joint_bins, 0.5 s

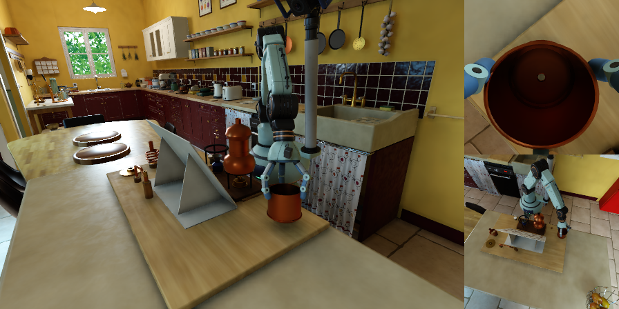R joints -53 28 99 -9 28 127, 356 481 123, 22 29 -93, 41 -89 -18, 91, tips 0 -54 147, 46 27 147, -47 26 147. Torso joints 308. Base. Camera 815 935 477, -50 -79 -34, -84 55 -4

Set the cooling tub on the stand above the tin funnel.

127 122 124 126 138 135 137 128 128 128 128 127 128 128 128 128 128 128 128 128
